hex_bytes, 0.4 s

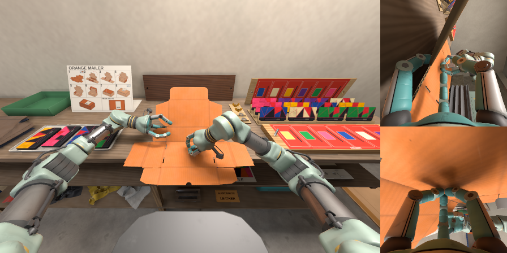R 5 434 406, -48 80 35, -83 -29 -47, 4, tips 0 -7 143, 7 8 145, -11 6 146. L -105 383 485, 98 20 -2, 20 -96 22, 43, tips 0 28 147, 28 -16 147, -24 -14 147. Base. Head 0 37. Camera 451, 0 61 79, 100 0 0

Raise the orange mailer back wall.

800800800800800800D8E8007B78138287F78118008008006368137ED754820CBED4C8008008007F280D7FC800800800800800800800800
